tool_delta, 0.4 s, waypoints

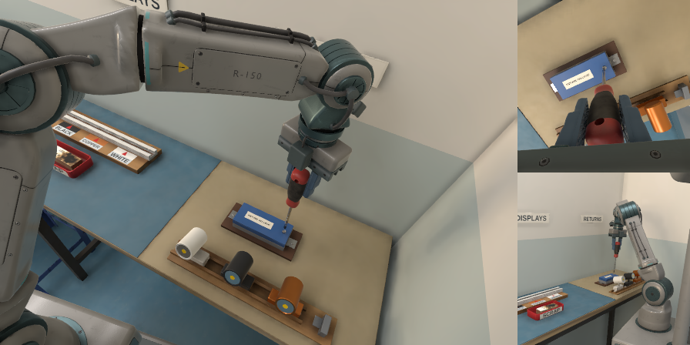R 126 395 346, 0 100 1, 70 0 -72, 33. Camera 1433, 9 73 68, 99 -12 0

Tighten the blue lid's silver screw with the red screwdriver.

R499501496500500390491
